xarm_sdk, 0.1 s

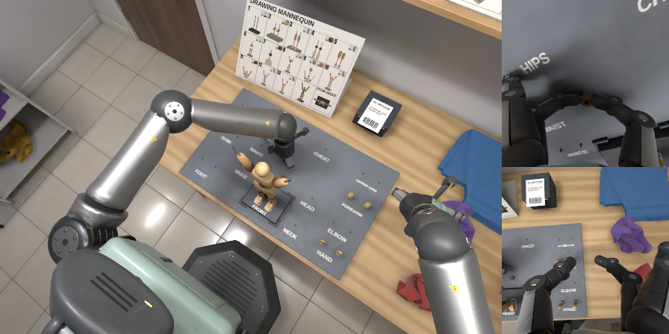R 591 -355 263, 50 0 -86, -1 -100 0, 28, tips 0 -24 145, 23 102 129, 0 22 146, -23 101 131. L 600 38 13, 1 2 -100, -51 -86 -2, 14, tips 0 18 129, 23 -96 135, 0 -13 130, -23 -96 135. Base. Camera 258 -161 1049, 22 25 -94, 55 -83 -9
right.set_servo_cartesian([590.7, -355.0, 263.3, -179.8, -30.2, -0.8])
right.set_gripper_position(189)
right.move_thumb(0.0, -23.7, 144.7)
right.move_index(23.0, 102.1, 129.5)
right.move_middle(0.0, 22.0, 146.4)
right.move_ring(-23.0, 100.9, 130.7)
left.set_servo_cartesian([599.8, 37.9, 13.2, -178.6, 0.0, -30.6])
left.set_gripper_position(93)
left.move_thumb(0.0, 18.2, 128.7)
left.move_index(23.0, -96.2, 134.8)
left.move_middle(0.0, -13.4, 130.3)
left.move_ring(-23.0, -96.2, 134.7)
base.move(0.0, 0.0, 0.0)

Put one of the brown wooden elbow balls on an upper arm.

right.set_servo_cartesian([591.0, -355.1, 263.1, -179.8, -30.1, -0.8])
right.set_gripper_position(187)
right.move_thumb(0.0, -23.8, 144.6)
right.move_index(23.0, 101.8, 129.5)
right.move_middle(0.0, 22.2, 146.2)
right.move_ring(-23.0, 103.2, 128.5)
left.set_servo_cartesian([598.9, 35.7, 22.3, -179.7, 0.0, -30.6])
left.set_gripper_position(0)
left.move_thumb(0.0, 15.2, 127.6)
left.move_index(23.0, -92.6, 137.4)
left.move_middle(0.0, -8.5, 128.2)
left.move_ring(-23.0, -92.9, 137.4)
base.move(0.1, 0.0, 0.0)
